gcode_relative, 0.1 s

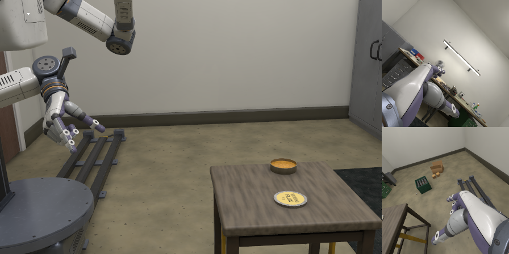R 309 -296 577, 72 -21 -66, -36 -93 -10, 72, tips 15 -12 123, 16 105 124, 6 44 74, -10 40 67, -22 39 60. L 555 31 1003, 63 -77 8, -72 -62 -33, 96, tips 15 12 123, 21 -106 124, 4 -106 125, -13 -107 122, -28 -104 102. Camera 525 -1152 857, 2 96 -29, 100 -3 -3

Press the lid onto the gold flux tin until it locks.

T1 G91 G1 X0.0 Y0.0 Z-9.1 A0.0 B0.0 C0.0 S71.8
T2 G91 G1 X-0.1 Y0.0 Z-9.1
